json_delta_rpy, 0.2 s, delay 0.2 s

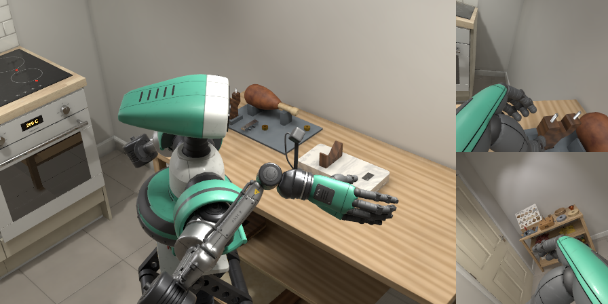R 347 -399 534, 88 28 -38, 34 -94 8, 96, tips 15 -12 123, 21 106 124, 4 106 125, -13 107 122, -28 104 102. L 217 784 132, 68 46 -57, 56 -83 0, 39, tips 16 -23 123, 21 -76 125, 4 -79 125, -12 -78 122, -28 -80 109. Base. Camera -97 -1328 1325, 13 82 -56, 98 -19 -6

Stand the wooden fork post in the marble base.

{"left": {"position": {"x": 9.9, "y": 8.8, "z": -9.1}, "grip": 0.46, "index": {"index_x": 0.0, "index_y": -0.3, "index_z": -1.0}, "middle": {"middle_x": 0.0, "middle_y": 1.6, "middle_z": 0.4}}}
